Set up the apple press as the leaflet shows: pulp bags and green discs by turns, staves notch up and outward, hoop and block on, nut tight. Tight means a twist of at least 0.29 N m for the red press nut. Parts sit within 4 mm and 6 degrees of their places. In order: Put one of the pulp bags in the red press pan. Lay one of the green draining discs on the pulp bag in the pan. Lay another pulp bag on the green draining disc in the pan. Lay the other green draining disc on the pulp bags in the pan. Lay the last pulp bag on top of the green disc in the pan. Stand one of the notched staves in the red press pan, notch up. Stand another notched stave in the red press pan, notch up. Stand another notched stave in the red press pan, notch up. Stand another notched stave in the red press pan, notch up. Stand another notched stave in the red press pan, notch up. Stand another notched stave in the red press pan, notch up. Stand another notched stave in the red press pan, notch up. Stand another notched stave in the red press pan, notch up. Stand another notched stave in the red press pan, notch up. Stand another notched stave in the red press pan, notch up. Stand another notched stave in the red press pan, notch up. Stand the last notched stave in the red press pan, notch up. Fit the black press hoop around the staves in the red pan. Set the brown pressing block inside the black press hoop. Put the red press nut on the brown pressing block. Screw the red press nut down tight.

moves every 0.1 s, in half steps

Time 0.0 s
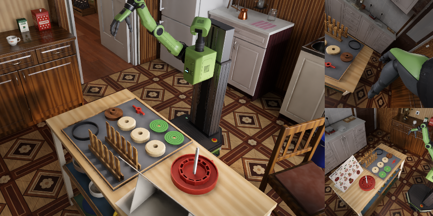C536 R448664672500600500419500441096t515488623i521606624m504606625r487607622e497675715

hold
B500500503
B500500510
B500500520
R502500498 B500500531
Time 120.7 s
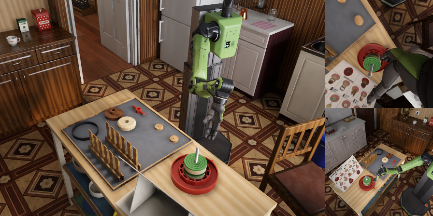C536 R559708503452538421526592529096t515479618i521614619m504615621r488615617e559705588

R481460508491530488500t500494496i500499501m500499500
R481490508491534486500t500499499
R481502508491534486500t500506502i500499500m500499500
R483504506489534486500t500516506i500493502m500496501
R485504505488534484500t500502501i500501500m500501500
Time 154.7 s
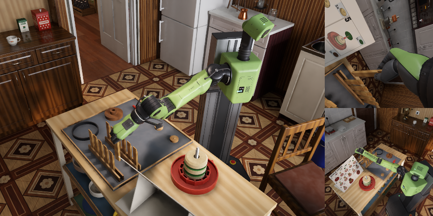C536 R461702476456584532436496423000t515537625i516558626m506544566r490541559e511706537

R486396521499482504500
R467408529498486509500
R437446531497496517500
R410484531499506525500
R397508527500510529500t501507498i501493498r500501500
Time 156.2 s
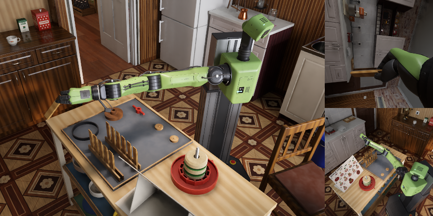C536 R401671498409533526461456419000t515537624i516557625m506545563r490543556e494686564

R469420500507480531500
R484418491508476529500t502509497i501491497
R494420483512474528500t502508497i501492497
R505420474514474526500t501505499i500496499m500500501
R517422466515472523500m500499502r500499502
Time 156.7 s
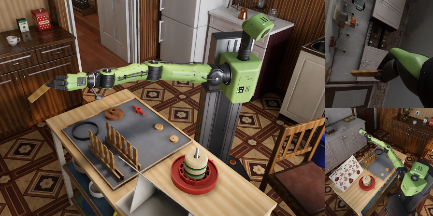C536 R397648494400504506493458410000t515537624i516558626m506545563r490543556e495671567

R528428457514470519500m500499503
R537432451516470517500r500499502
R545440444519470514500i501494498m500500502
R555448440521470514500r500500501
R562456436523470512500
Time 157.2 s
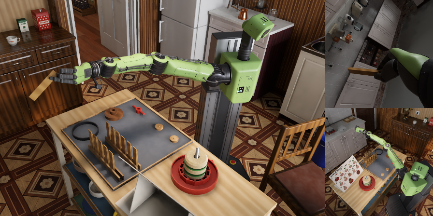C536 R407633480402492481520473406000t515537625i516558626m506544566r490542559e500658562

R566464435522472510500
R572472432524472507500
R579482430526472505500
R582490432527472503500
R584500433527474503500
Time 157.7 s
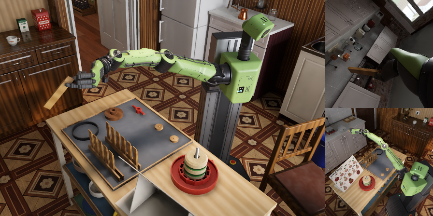C536 R428626460412495453547498412000t515537625i516558626m506544567r490542559e508649552

R585512437527474501500
R583522446526474499500
R578530455526472499500
R576536464526472499500
R576540472526472499500t500507498i501493498
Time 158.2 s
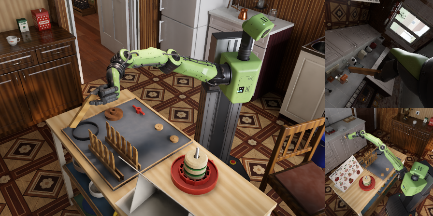C536 R450634446426509433567517428000t516537625i516558626m506544567r490542559e514646546

R575540478526470497500t500508497i501492497m500500499r500500499
R574542483526470497500t500509497i501491497m500501498r500501498
R573540487524470497500t501510496i502490496m500500497
R574544493524470497500t501509497i502491497m500501497r500501498
R575542497524470497500t501510497i502490497m500500498
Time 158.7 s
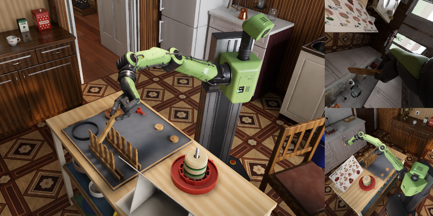C536 R468645442444525421582528450000t515537624i516557625m507545564r490543557e516644545

R574540503526470497500t501509497i501491497
R573540507526470499500t501510497i501490497
R570538512524470499500t501511496i501489496
R571538516524470497500
R568536523526472497500
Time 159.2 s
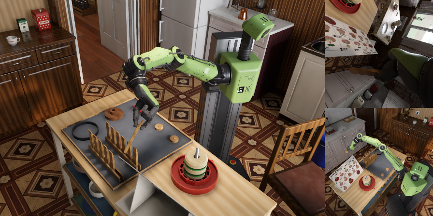C536 R489657444469546417593534484000t515537624i516557625m507545563r490543556e518642544

R566534525526472497500
R565532529524470497500
R564532532524470497500
R561528536526470497500
R559528539526472497500
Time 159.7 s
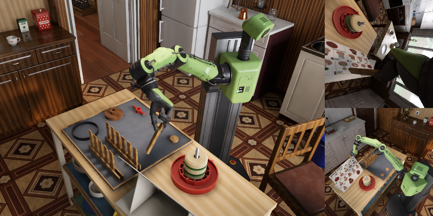C536 R506666452491565424593532517000t515537624i516557625m507545563r490543556e520640543

R556524542526470497500
R554522546526470497500
R551520549526470497500
R547518549526472497500t501509497i502491497
R543516550526472497500t501511497i502490497
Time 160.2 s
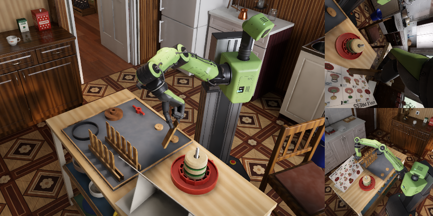C536 R520672464511580441586522546000t515537624i516557625m507545563r490543556e523638542

R542514553526472497500i502489496
R537518550524470497500
R532526544524470497500
R520550528520468498500t500510497i501491497
R510576510516468499500t500506498i500495498
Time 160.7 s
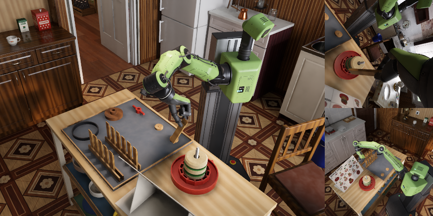C536 R528680475526589464570508571000t515537624i516557625m507545563r490543556e525639539

R499598494510470500500t500505499i500496499m500500502r500499501
R491606488506472501500m500499503r500499502
R488610490504474499500t501505498
R489606496504476499500i501494498m500500502r500499502
R490588500504480499500
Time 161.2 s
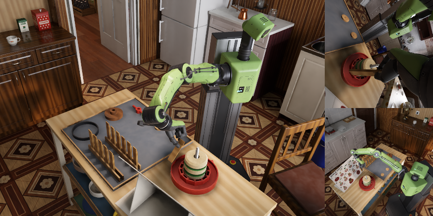C536 R526708474535591476551503586000t515537624i516558626m507544566r490542559e527653527

R492566502502486500500
R496536501500492500500
hold
R500500500
hold
B500500501
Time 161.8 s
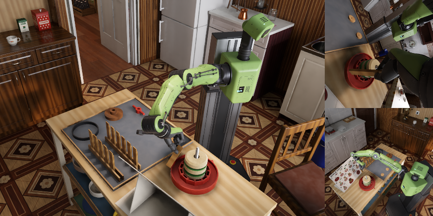C536 R525715474537591479546502589000t515537624i516558625m507544566r490541559e528658524

B500500511
B500500528
R504498499 B500500542
B500500544
B500500531
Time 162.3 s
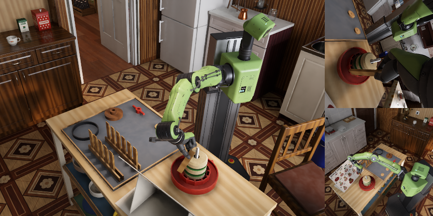C536 R540715466538591482537502593000t515537624i516558625m507544566r490541559e537658516

hold
hold
hold
hold
hold
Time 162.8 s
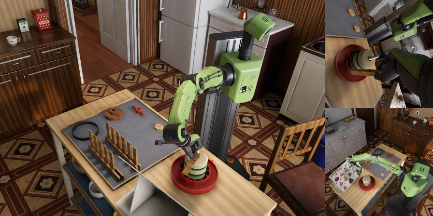C536 R543715465539591483535502594000t515537624i516558625m507544566r490541559e539658515

hold
R498500502
hold
R500500500500500500500
hold
hold
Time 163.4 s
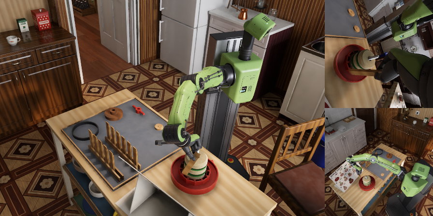C536 R543715465539591483535502594000t515537624i516558625m507544566r490541559e539658515

hold
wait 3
R481496508499506494500
R463494518498514488500
R445496528496520482500
R441498531496520478500
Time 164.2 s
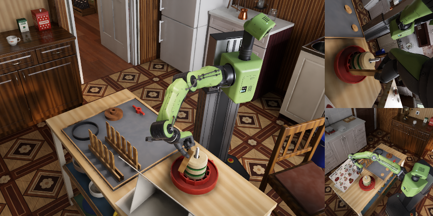C536 R535714468545586477545500589000t515537624i516558625m507544566r490541559e532658519

R451500529496518480500
R468502521497512486500
R484502512499506494500
R496500503500502498500
hold
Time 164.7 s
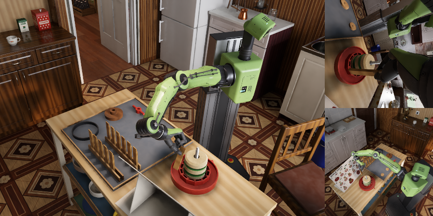C536 R529714472551582472552498586000t515537624i516558625m507544566r490541559e523661526

hold
B500500501
R500500500 B500500511
B500500526
R504500499 B500500537
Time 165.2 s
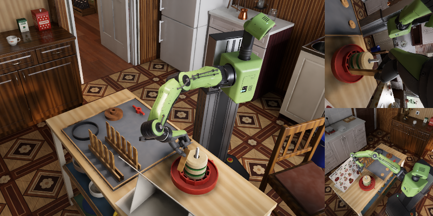C536 R535714468552581474547498588000t515537624i516558625m507544566r490541559e526661523

B500500534
B500500519
R496500503
hold
hold
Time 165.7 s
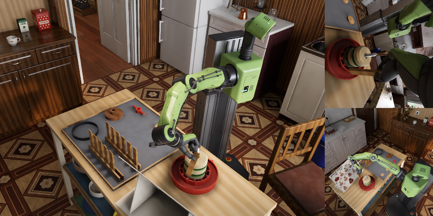C536 R543714465553582477543498590000t515537624i516558625m507544566r490541559e532661517

hold
R502498500t500505499
hold
hold
hold
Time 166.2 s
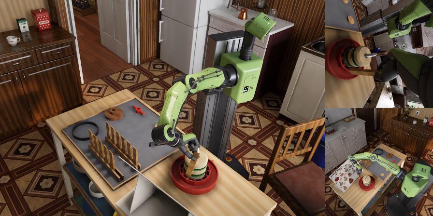C536 R543714464553582477543498590000t515536624i516557625m507544566r490541559e532661517

hold
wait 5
R506514509502494498500
R510530518503488493500
R510544520503486493500
R510550518503488493500
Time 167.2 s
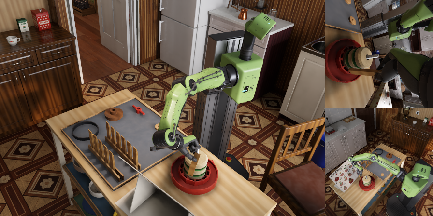C536 R544719467557580482537495593000t515536624i516557625m507544566r490541559e531663517

R507544515
R504532509
R501520506500500500500
R501512504
hold
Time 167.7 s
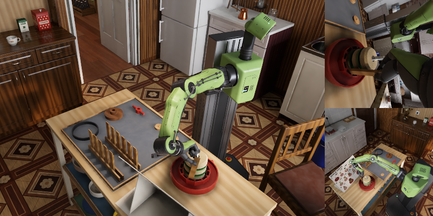C536 R545727470559579484534493594000t515536624i516557625m507544566r490541559e531666516

hold
hold
R500506502
R502512502
R504512499
R508504498498500500500
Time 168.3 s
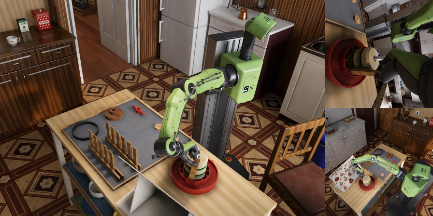C536 R546729470559579484534493594000t515536624i516557625m507544566r490541559e531666516

R509500496
R507498496498500502500
R504502497
R500508500
R491508504
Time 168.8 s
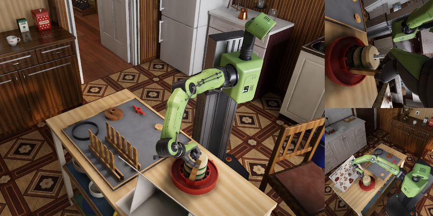C536 R547730469558580483534495594000t515536624i516557625m507544566r490541559e531666516

R479508506
R477508507500498498500
R483508508
R493506504
hold
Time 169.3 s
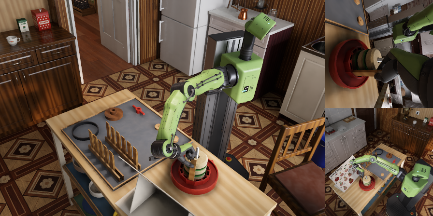C536 R543732471559579484533494594000t515536624i516557625m507544566r490541559e530668516

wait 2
Rt500503499i500498499
Rt500499500i500499500
Rt500498500i500501500
Rt500497500i500503500
Rt500497500i499504500
Rt500495500i499505500m500500502r500500502
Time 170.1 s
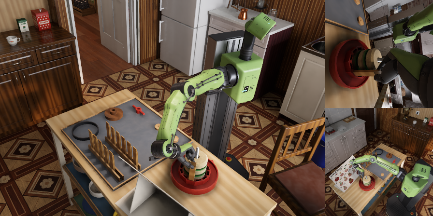C536 R543732471559579484533494594005t515533625i515561625m507545566r490541559e530668516

Rm500498504r500499504
Rm500499505r500499505
Rm500500505r500499504
Ri500501500m500500502r500500503
R500490500502500500500m499500502
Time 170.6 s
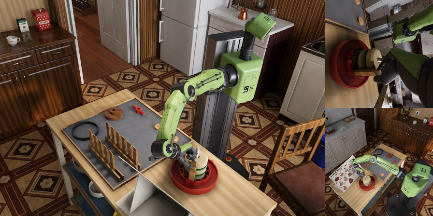C536 R543732471559579484533494594010t515529624i515564625m507543573r490540565e530668516

R500474500
R500464500502498498500m500500502
R502462500502498498500
R502472502
R500486500
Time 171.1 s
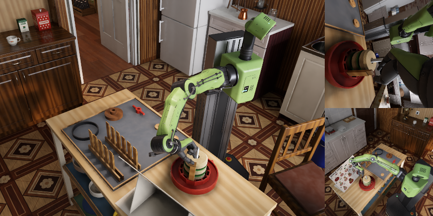C536 R543724471560579486532492594010t515529624i515564625m507543574r490541566e531666516

hold
hold
hold
hold
R505480497500504500500t500497500i500503500
R509456492500510500500
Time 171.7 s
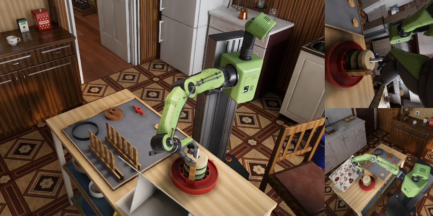C536 R543722470560578485534492594012t515528625i515566625m507543575r490541566e531665517

R512434489500516500500t500497500
R512426491500518498500
R511434496500516498500
R508450498502512498500
R504474499
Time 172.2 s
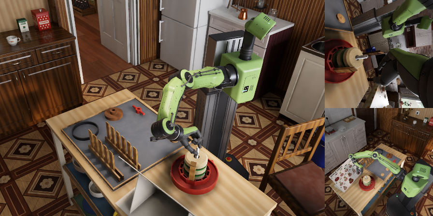C536 R545707468558578477546492589015t515526625i515567625m507543575r490541566e528658522

R502490500500502498500
hold
hold
hold
hold
B497500501
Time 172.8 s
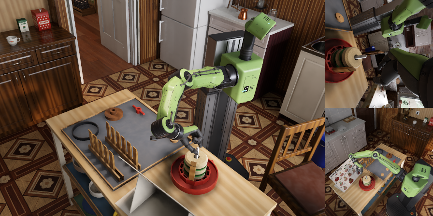C536 R546705468558578476546492588015t515526625i515567625m507543575r490541566e527658522

B490500506
B478500513
B466499520
B456499526
B447499530
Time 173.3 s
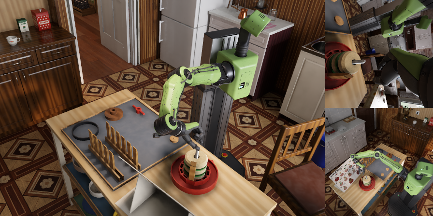C536 R548706476560578480541492591015t515526625i515567625m507543575r490541566e527658530

R500500502 B440498534
B435498539
R500498502 B432497540
B431498539
B433498538
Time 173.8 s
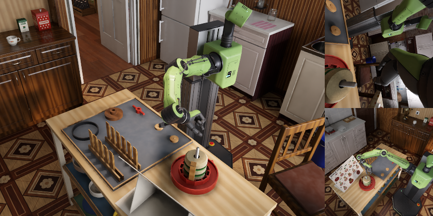C536 R552706496562578487530492595015t515526625i515567625m507543575r490541566e523658548

B437498536
B442498535
B448498530
B457499524
B468499517
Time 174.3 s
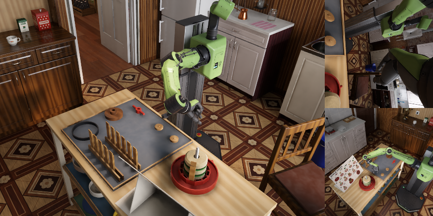C536 R553705518563578495517492598015t515526625i515567625m507543575r490541566e518658564

R500502498 B480499511
B491500504
B499500492
B501500478
R498500498 B501500462
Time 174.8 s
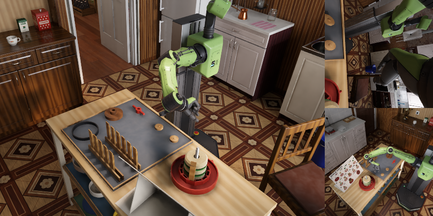C536 R550706521563578496517492598015t515526625i515567625m507543575r490541566e514658568

B500500449
B500500438
R498500500 B500500430
B500500426
B500500425
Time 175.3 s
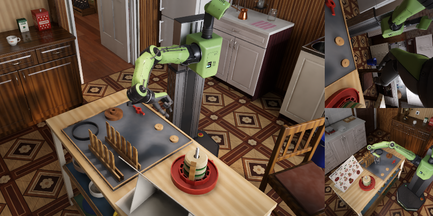C536 R516706529561578483537492593015t515526625i515567625m507543575r490541566e490658583

B500500428
B500500435
R502498500 B500500446
B500500460
R504500499 B500500475
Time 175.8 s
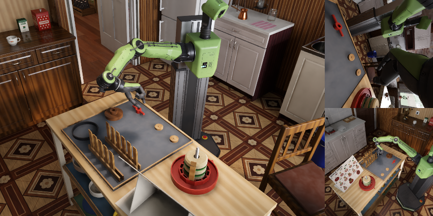C536 R481706546555577468558492581015t515526625i515567625m507543575r490541566e471658603

B500500490
R505500497
hold
hold
hold
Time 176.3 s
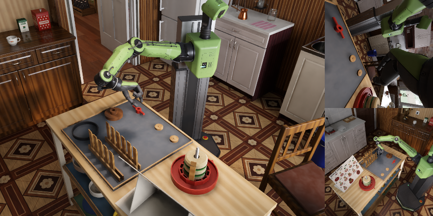C536 R479706548554578467560492580015t515526625i515567625m507543575r490541566e470658605

R500500498498502500500
R496500489494508501500
R489502478488516500500
R481502467482526500500
R477502460479530498500
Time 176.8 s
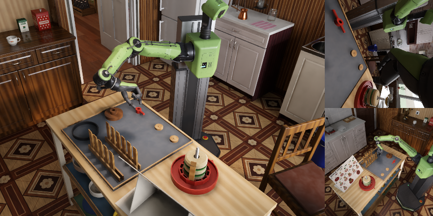C536 R477706544551576459566497575015t515526625i515567625m507543575r490541566e467659607

R475498456477532499500
R474496454479532498500
R472494455479534498500
R468492456479534496500
R466490456480534494500
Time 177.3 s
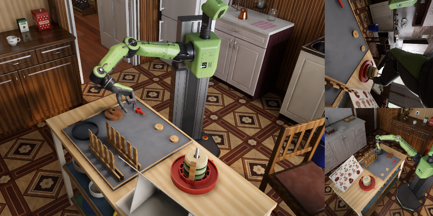C536 R470705532536565433585507552015t515526625i515567625m507543575r490541566e462662613

R465488458480534494500
R465486458482534493500
R463484461482534492500
R461484461481534490500
R460484463481534490500
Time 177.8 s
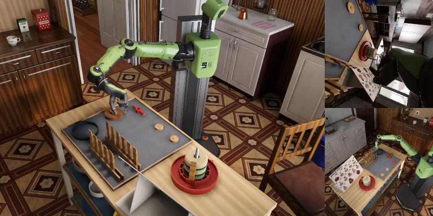C536 R459700519514549414598507520015t515526625i515567625m507543575r490541566e458666618

R458482466483534489500
R457482468483534489500
R455484471485534487500
R455484473485534487500
R456482474485534485500
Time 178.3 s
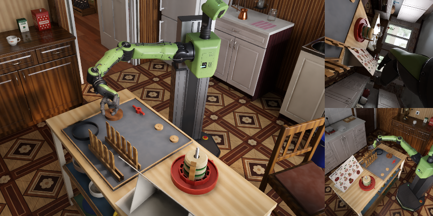C536 R447696512493537407600498492015t515526625i515567625m507543575r490541566e455672622

R454482477485532485500
R453484481487532484500
R454486483486532482500
R456488483486532482500
R456490485488532480500
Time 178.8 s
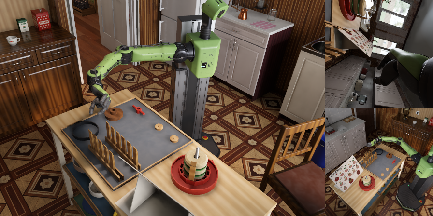C536 R435692506471528409591481465015t515526625i515567625m507543575r490541566e454679624

R455490489488532480500
R455490491488532480500
R456494493488530480500
R458496494487530478500
R460500496489530478500
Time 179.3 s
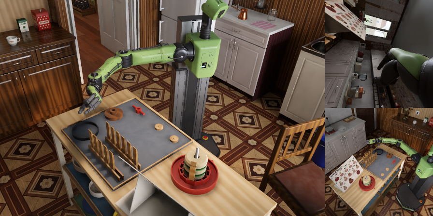C536 R422690504451526417573460444015t515526625i515567625m507543575r490541566e453686625

R461502498489530478500
R461504500489530476500
R464510501489528476500
R467516501491528475500
R469520500491528475500
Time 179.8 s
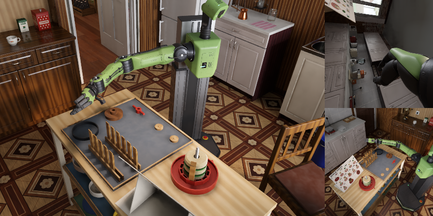C536 R410692505436533431542440432015t515526625i515567625m507543575r490541566e454695623

R476524501493528475500
R480528500492528473500
R485530499494526473500
R491534496494526473500
R497536495496524470500
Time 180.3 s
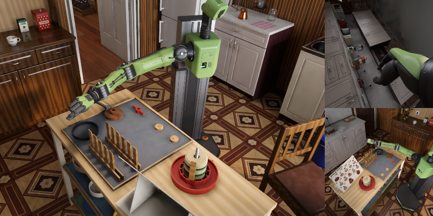C536 R405700505430546445509429430015t515526625i515567625m507543575r490541566e458704618

R505538493498524470500
R512538491500522469500
R522536489499522467500
R530536488501520467500
R538536486503518467500
